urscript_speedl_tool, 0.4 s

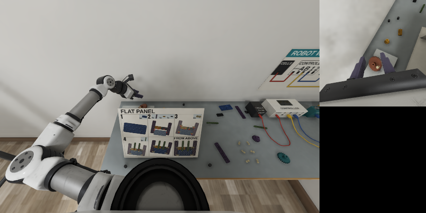R -133 495 527, 54 72 43, 62 0 -79, 42. Base. Camera 685, 0 76 65, 100 0 0

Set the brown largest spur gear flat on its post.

speedl(in_tool([-0.071, -0.008, 0.041, -0.44, 0.01, 0.45]), a=5)
rq_move(93)
set_base([0.000, 0.000, 0.000])
